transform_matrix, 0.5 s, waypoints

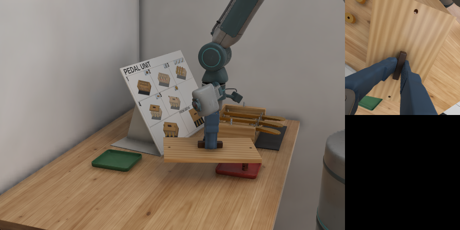R 12 475 100, -1 0 -100, -91 -41 1, 15. Base. Camera -1160 123 561, 89 35 -30, 38 -93 2
matrix: 0.407 -0.914 -0.011 0.012 -0.914 -0.407 0.004 0.475 -0.008 0.008 -1.000 0.100; gripper: 0.015
base: 0.000 0.000 0.000

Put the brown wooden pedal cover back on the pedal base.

matrix: 0.852 -0.523 -0.011 0.211 -0.523 -0.852 0.000 0.484 -0.009 0.005 -1.000 0.137; gripper: 0.008
